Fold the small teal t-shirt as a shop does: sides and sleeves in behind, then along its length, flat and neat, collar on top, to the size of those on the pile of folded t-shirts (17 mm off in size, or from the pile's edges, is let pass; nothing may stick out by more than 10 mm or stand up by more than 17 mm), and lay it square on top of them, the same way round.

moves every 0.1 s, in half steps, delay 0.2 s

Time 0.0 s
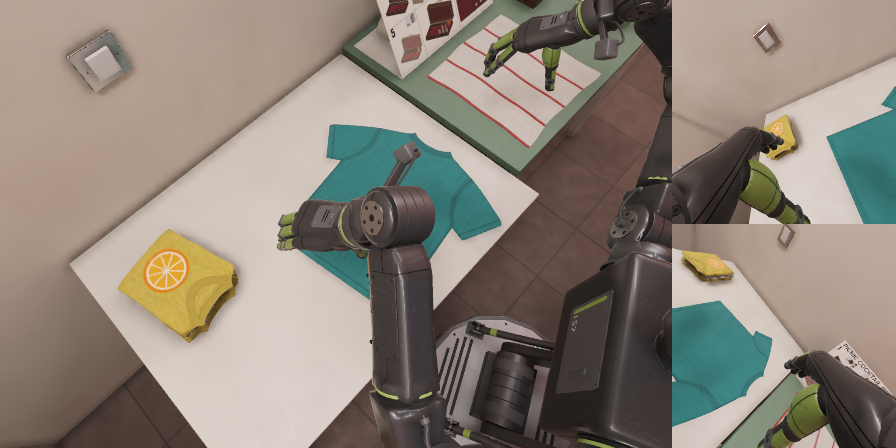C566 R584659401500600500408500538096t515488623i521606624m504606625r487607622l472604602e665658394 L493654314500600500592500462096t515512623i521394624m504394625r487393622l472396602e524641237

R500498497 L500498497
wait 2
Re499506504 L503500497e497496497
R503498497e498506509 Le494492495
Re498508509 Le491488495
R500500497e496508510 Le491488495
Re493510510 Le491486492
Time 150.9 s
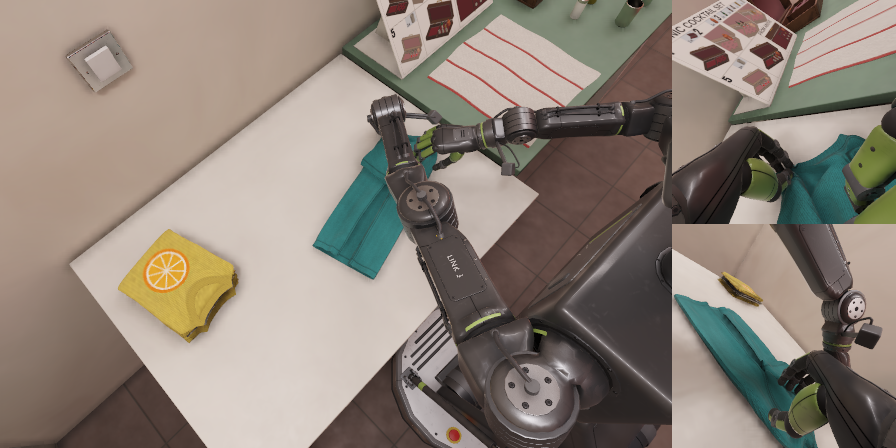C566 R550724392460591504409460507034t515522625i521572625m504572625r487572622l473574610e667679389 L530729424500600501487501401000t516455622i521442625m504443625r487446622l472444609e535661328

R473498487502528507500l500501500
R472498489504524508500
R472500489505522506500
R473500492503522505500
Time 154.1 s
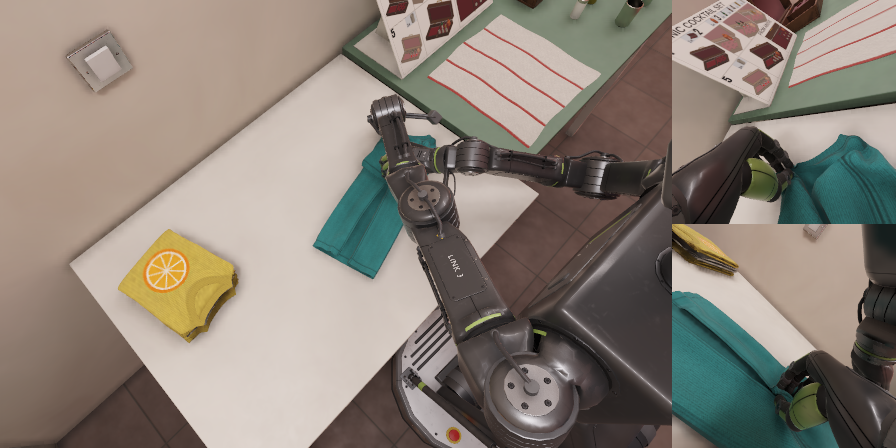C566 R529731387473596512412470537007t516540621i521561624m504565624r487562622l472564610e639705370 L530729424500600501487501401000t516455622i521442625m504443625r487446622l472444609e536661328

R503500497t500504499i499496499m500497500r500497500l500497500
R503500497
R504500495m500498500
Rt500504499i500496499m500498499r500498500l501499500
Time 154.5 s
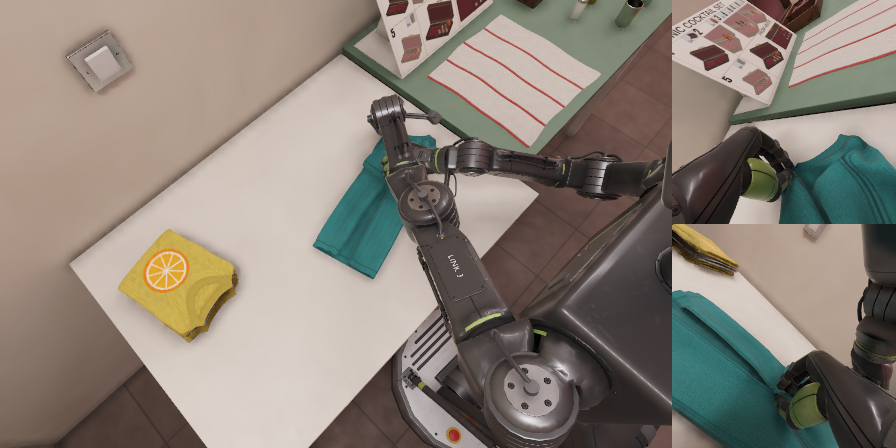C566 R530731387473595512412470537004t516542621i521560624m504562624r487560622l472561610e640705370 L530729424500600501487501401000t516455622i521442625m504443625r487446622l472444609e536661328

Rm500498499
Rt501505499l500499500
Ri500495499m500498500
hold
Rt500505498m500497500r500498499l500499500
Rt500506498i500494498l500498500
Rm500497499
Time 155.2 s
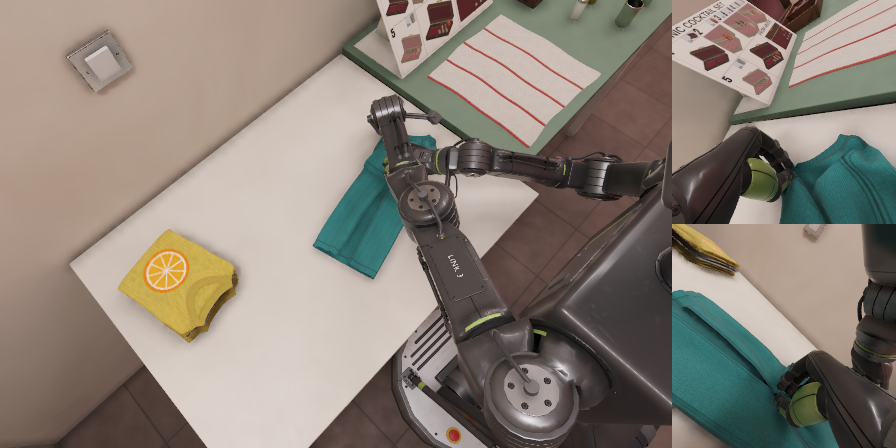C566 R530731386473596512412470537002t516542622i521559625m504560625r487557621l472559610e640706369 L530729424500600501487501401000t516455622i521442625m504443625r487446622l472444609e536661328

hold
Rt500507498r500499500
hold
R501496498m500497499
R503492499i499493498r500499500l500499500
R507488498501500503500
R507486498501500504500m501497499
R507484498501500504500t501508497i500493498r500499500
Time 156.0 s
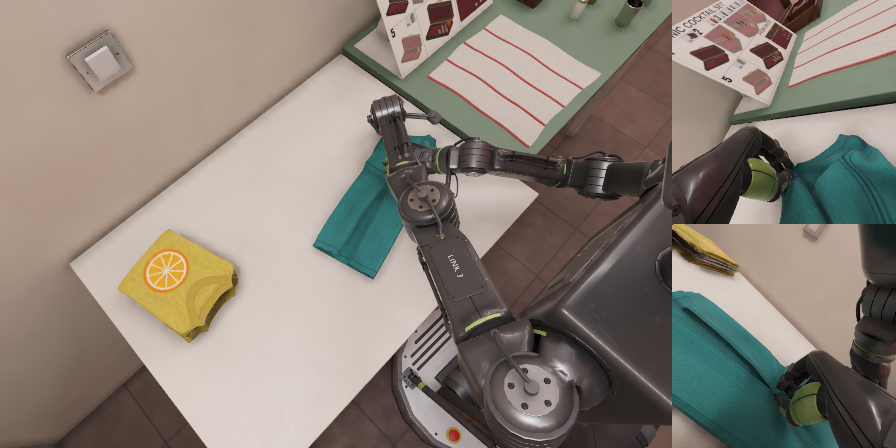C566 R531731387473595512412470537002t516542622i521559625m504560625r487556621l472557610e641705370 L530729424500600501487501401000t516455622i521442625m504443625r487446622l472444609e536661328

R509484499503500503500m501497499
R509486499503500503500
R507488498501500503500m500496499
R505490497l501499500
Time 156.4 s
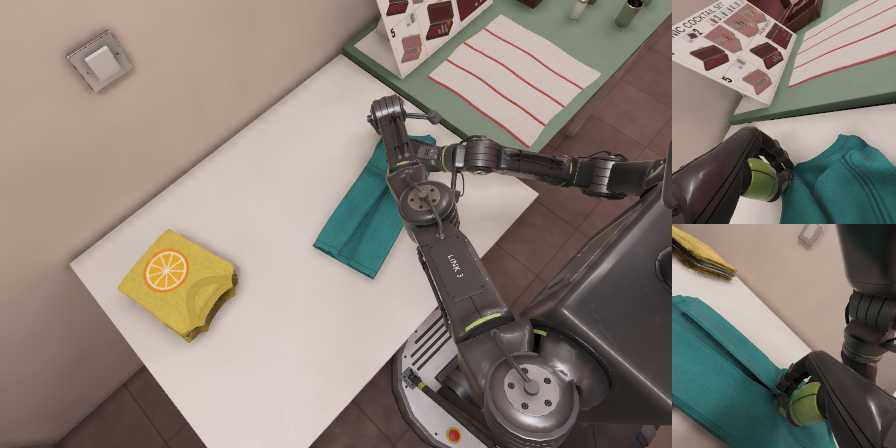C566 R533727387469594513413467536002t516542623i521559625m505559625r487555622l472557610e644705370 L530729424500600501487501401000t516455622i521442625m504443625r487446622l472444609e536661328

Rr500499500
hold
Ri500493498
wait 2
R496500499t500509497i499493498
R490506497
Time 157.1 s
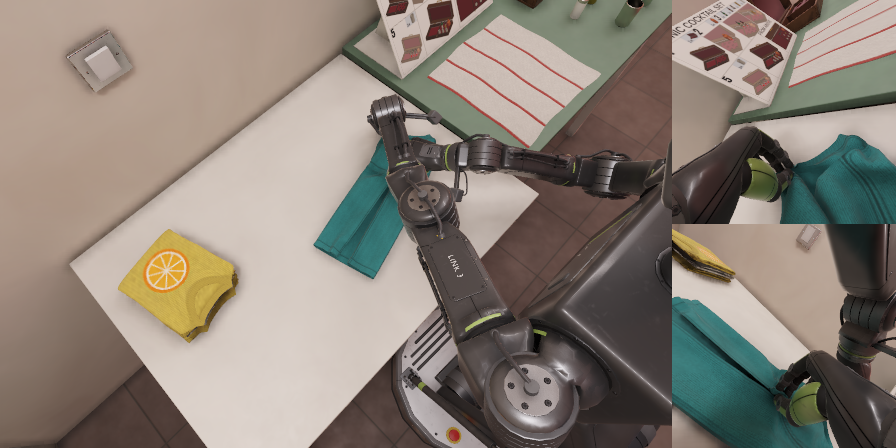C566 R533726387469594513413466536002t516542623i521558625m504559625r487554622l473556610e644705370 L530729424500600501487501401000t516455622i521442625m504443625r487446622l472444609e536661328

R487510496501502503500
R486512498i500492497m500496498r500499500l500499500
R486512498500502500500
R486510498
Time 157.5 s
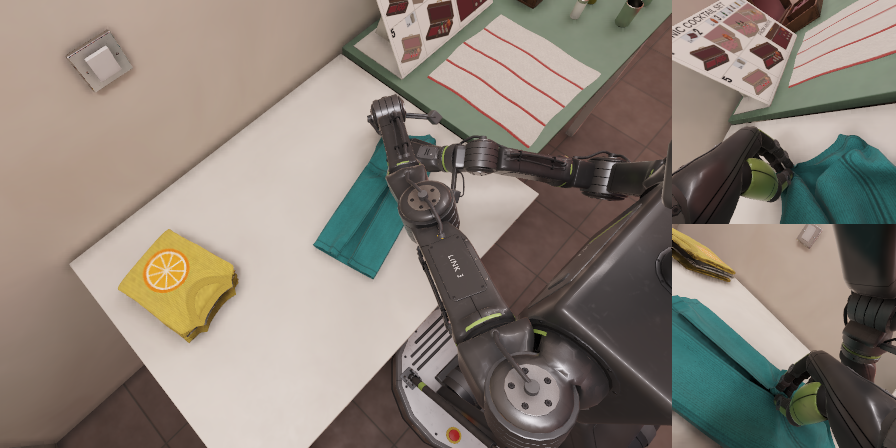C566 R531728387468594514414465537001t516542623i521558625m504559625r487554622l473556610e642706368 L530729424500600501487501401000t516455622i521442625m504443625r487446622l472444609e536661328

R490508497t500507497i499494498m500497499r500501500l500501500
R497502497t500499500i499499500m500501500r500505500l499505500
Rt499492501i500503500m500503500r500509500l499508500
Rt499490501i500504500m500504500r500508500l500508500
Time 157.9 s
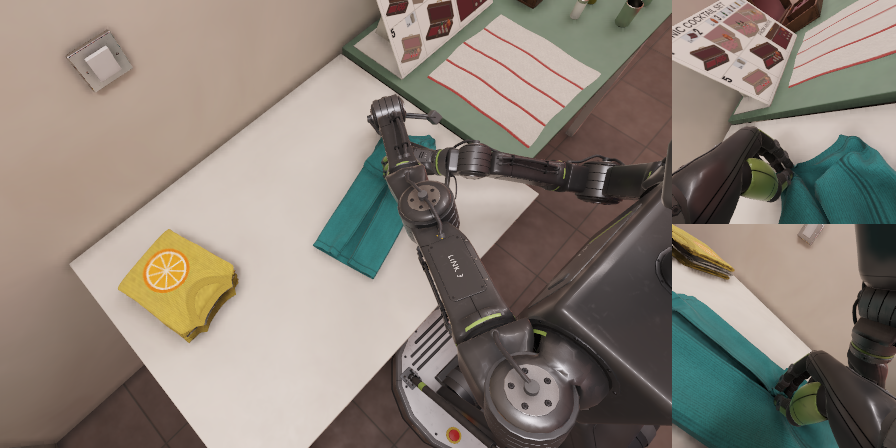C566 R529731387469594514414466537001t516542623i521558625m504558625r487553622l473555610e640707368 L529729424500600501487501401000t516455622i521442625m504443625r487446622l472444609e536661328

Rt500490501i500505500
Rt500492501i500503500l501503500
Rt500494501i500501500
Rt500493501i500502500m500502500r500503500l500503500
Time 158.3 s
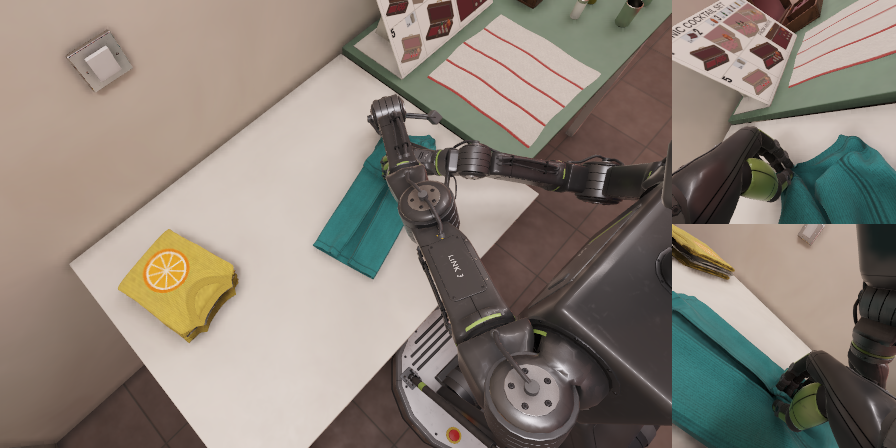C566 R529731387468594514414466537013t515533624i521562625m504562625r487562621l472564610e641707368 L530729424500600501487501401000t515455622i521442625m504443625r487446622l472444609e536661328

R501498498t500493501
R501496498
R501492498502502501500t500494501
R499486497505502504500
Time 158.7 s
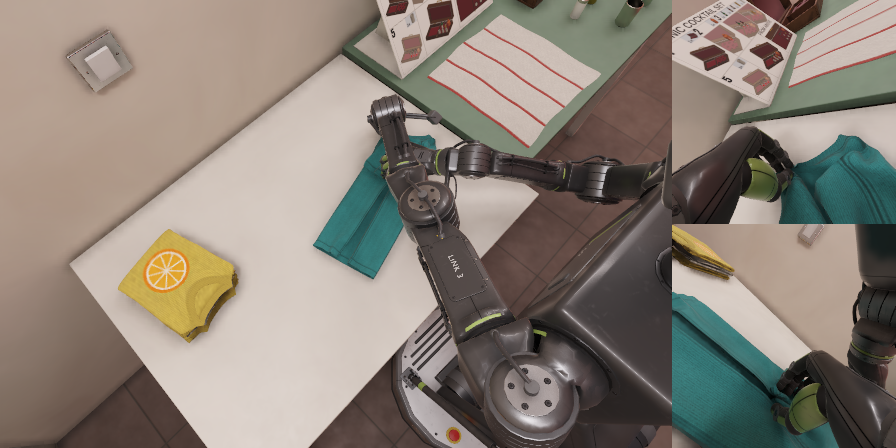C566 R529730387468594514414466537020t515529624i521564625m504564625r487565621l473567610e640707368 L530729424500600501487501401000t516455622i521442625m504443625r487446622l472444609e536661328

R497482497507504504500t500497500
R497480497509504505500t500502500i500499500r500499500l500499500
R494482498511504506500t500507499r500494500l500494500
R491486501513506506500t500503499r500497500l500497500
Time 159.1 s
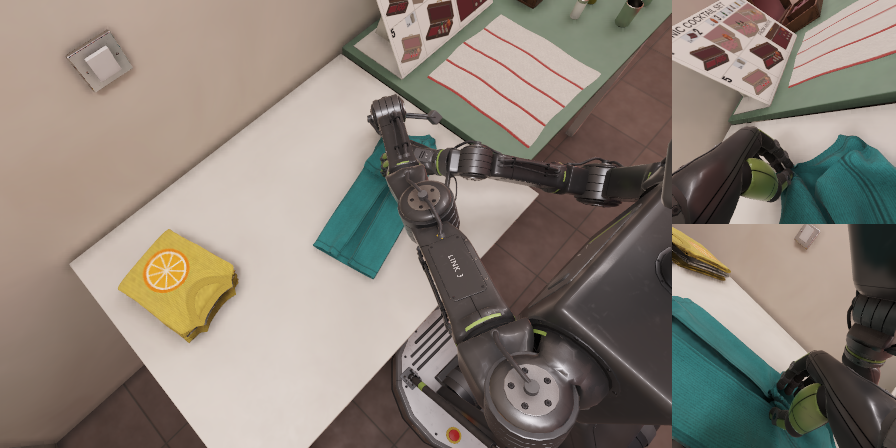C566 R528728387467593518415462538025t515524625i521565625m504564625r487565622l472567610e640707367 L530729424500600501487501401000t515455622i521442625m504443625r487446622l472444609e536661328

R486490504511506506500t500504499i500499500r500495500l500495500
R481494509511506506500t500501500r501500500l500500499
R474494515511506506500t500502500r500498500l500498500
R471496520511506506500t500500501r500501500l500501500
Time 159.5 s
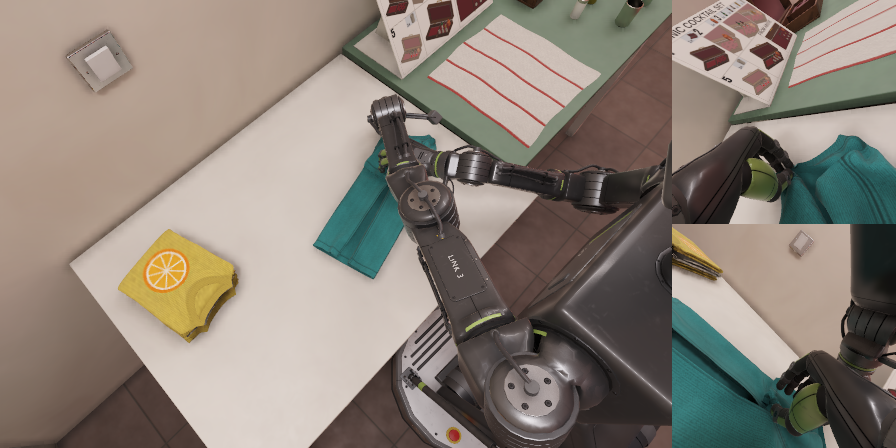C566 R525725389463589528419455538019t515529624i521563625m504564625r487560622l472562609e638710362 L530729424500600501487501401000t515455622i521442625m504443625r487446622l472444609e536661328

R466496523509506505500t500502500i500499500r500498500l500498500
R466498523507506504500t500501500r500501500l500501500
R468498521507504504500t500503499r500498500l500499500
R471498518507504504500t500501500r500501500l500501500
